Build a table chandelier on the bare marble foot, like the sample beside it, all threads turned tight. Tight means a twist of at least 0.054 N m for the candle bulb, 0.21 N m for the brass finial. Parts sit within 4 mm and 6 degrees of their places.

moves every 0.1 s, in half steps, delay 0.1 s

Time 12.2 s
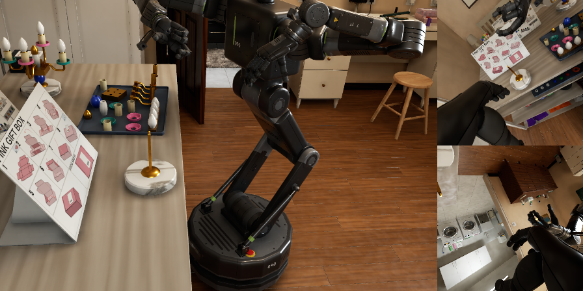C532 R464597542477489403591531474064t515507624i523586626m506587625r490540566l478539560e436587671 L544617534499600500598501522096t515512623i521394624m504394625r487393622l472396602e643586546

R356506529518572382500
R362512550515572391500e496494549
R373512572512570405500
R389510594511568415500
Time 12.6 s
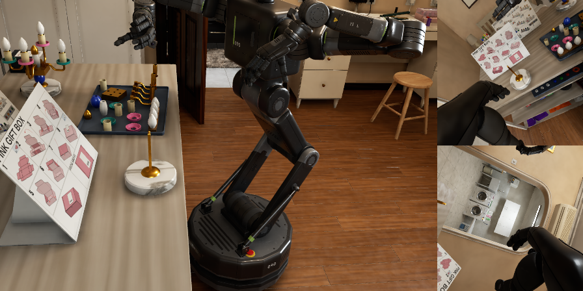C532 R435601552440532427568471432064t515507624i523586626m506587625r490540566l478539560e435586681 L544617533499600500598501522096t515512623i521394624m504394625r487393622l472396602e643586546

R406506612512566426500
R424508624512566430500
R443510629510562436500e524458581
R460516630511558440500e527464578
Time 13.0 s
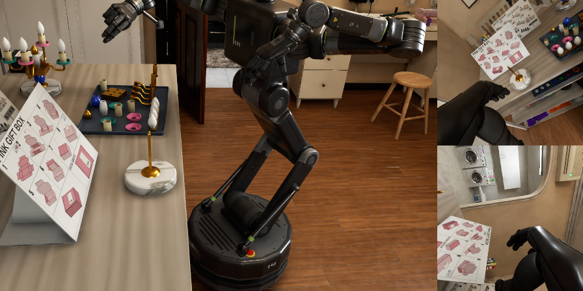C532 R419604576439567458513456411064t515507624i523586626m506587625r490540566l478539560e439579697 L544617534499600500598501522096t515512623i521394624m504394625r487393622l472396602e643586546

R477518627510554444500e528472574
R494522622511550447500e528482570
R506524616510546449500e528486562
R516526604512540451500e528490557
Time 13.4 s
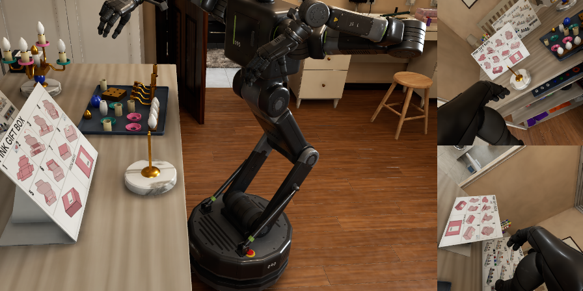C532 R417610602458589482466466412064t515507624i523586626m506587625r490540566l478539560e444576711 L544617534499600500598501522096t515512623i521394624m504394625r487393622l472396602e643586546

R524524594510536455500e526494550
R530522583509532461500e525496546
R531518571509528465500e521498538
R533516561508522469500e517502531
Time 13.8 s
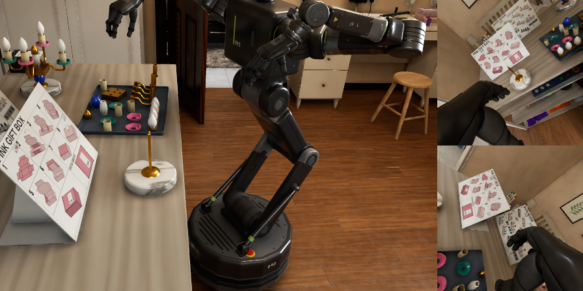C532 R424615620482598494439484422064t515507624i523586626m506587625r490540566l478539560e449575721 L544617534499600500598501522096t515512623i521394624m504394625r487393622l472396602e643586546

R530514550509516473500e515502526
R523510539507514479500e512502521
R518508529505510485500e508504513
R511504518504506489500e505502510
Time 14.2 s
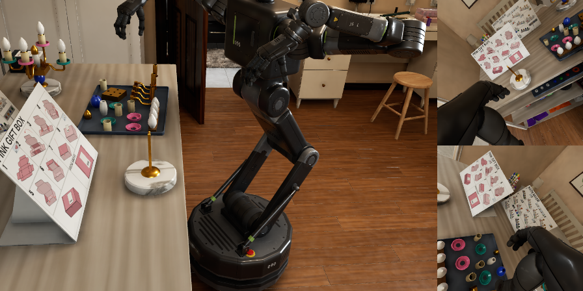C532 R430617629497600499430497428064t515507624i523586626m506587625r490540566l478539560e452576726 L544617534499600500598501522096t515512623i521394624m504394625r487393622l472396602e643586546

R506502508
hold
R498500499
R498500499500502500500
hold
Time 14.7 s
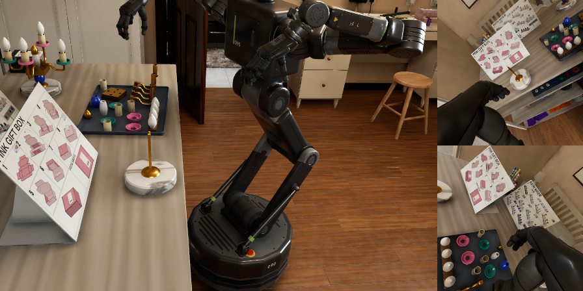C532 R432618630500600500430500429064t515507624i523586626m506587625r490540566l478539560e452576726 L544617534499600500598501522096t515512623i521394624m504394625r487393622l472396602e643585546

hold
R500496494500506500500
R502490488500514500500
R508488482500524500500
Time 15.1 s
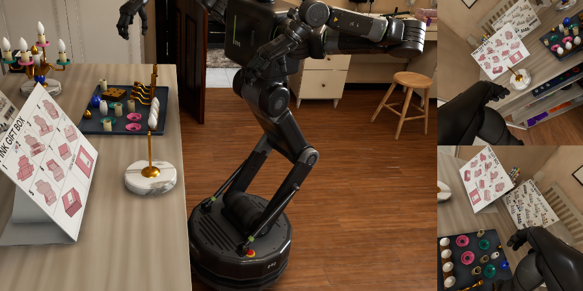C532 R432617630500600500427500431064t515507624i523586626m506587625r490540566l478539560e452575725 L544617534499600500598501522096t515512623i521394624m504394625r487393622l472396602e643585546

R512490477500532500500
R515494473500536500500
R517496474500538500500e497454446
R518496478500540500500e502450444
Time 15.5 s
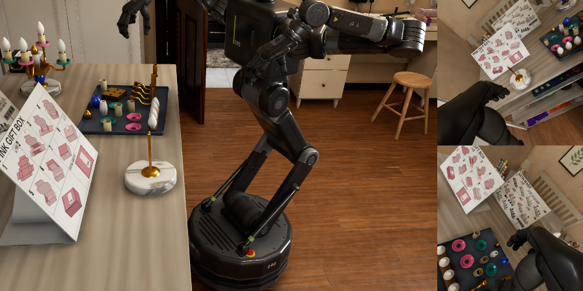C532 R435616625500600500414500449064t515507624i523586626m506587625r490540566l478539560e450567716 L544617534499600500598501522096t515512623i521394624m504394625r487393622l472396602e643586546

R519496481500542500500
R518496485500542500500
R517498487500540500500
R518500489501540498500
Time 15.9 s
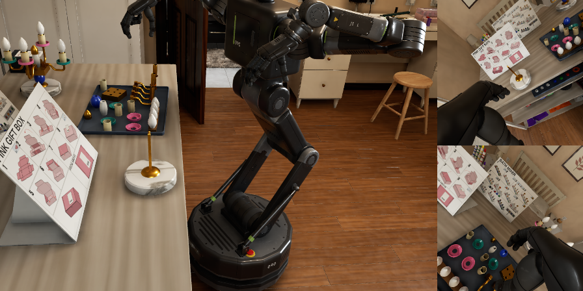C532 R439615622499600500403499475064t515507624i523586626m506587625r490540566l478539560e451559705 L544617534499600500598501522096t515512623i521394624m504394625r487393622l472396602e643585546

R520500492501540498500
R521500494500540500500
R520500496500540500500e514468450
R521500501500542500500e517470453
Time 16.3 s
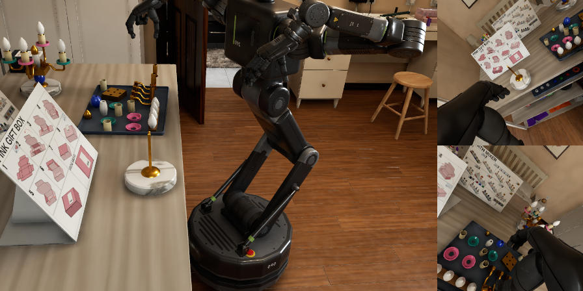C532 R443615620500600500400500502064t515507624i523586626m506587625r490540566l478539560e453553695 L544617534499600500598501522096t515512623i521394624m504394625r487393622l472396602e643585546

R522500503500542500500e516474457
R522502505500540500500e513480460
R523502507501540498500
R522504511501540498500
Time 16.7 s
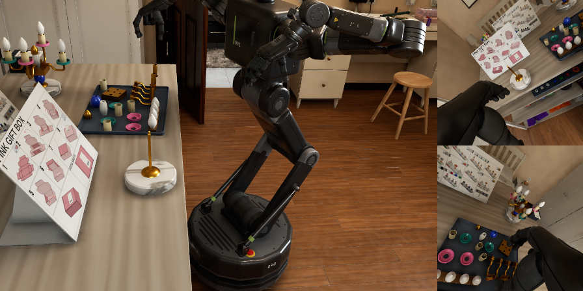C532 R448615620499600500405500530064t515507624i523586626m506587625r490540566l478539560e455548687 L544617534499600500598501522096t515512623i521394624m504394625r487393622l472396602e643586546

R523504514501540498500
R522504516500538500500
R522506516500536500500e522478478
R518508516500530500500e527474481
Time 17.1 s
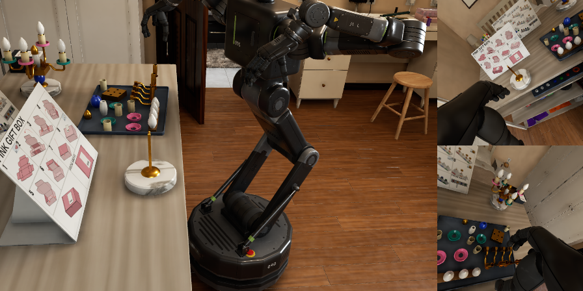C532 R453616623500600500416500555064t515507624i523586626m506587625r490540566l478539560e458545682 L544617534499600500598501522096t515512623i521394624m504394625r487393622l472396602e643586546

R513510513501522498500e524478485
R506508508501512498500
hold
hold
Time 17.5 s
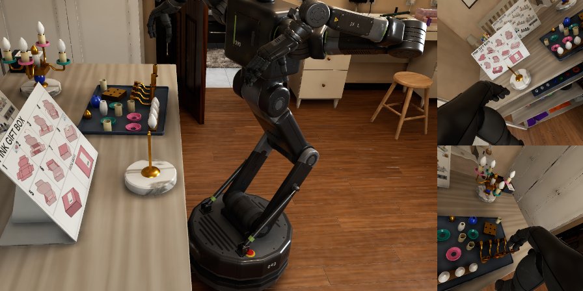C532 R456618625500600500425500566064t515507624i523586626m506587625r490540566l478539560e461542680 L544617534499600500598501522096t515512623i521394624m504394625r487393622l472396602e643585546

hold
hold
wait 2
R496500499
hold
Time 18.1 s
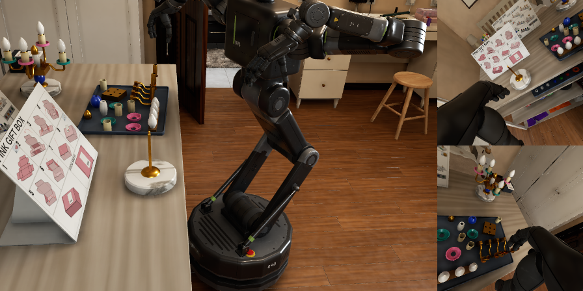C532 R456618625500600500425500566064t515507624i523586626m506587625r490540566l478539560e461543680 L544617534499600500598501522096t515512623i521394624m504394625r487393622l472396602e643585546

hold
hold
R477508505497502501500
R453518508496504505500
R427534512493506508500
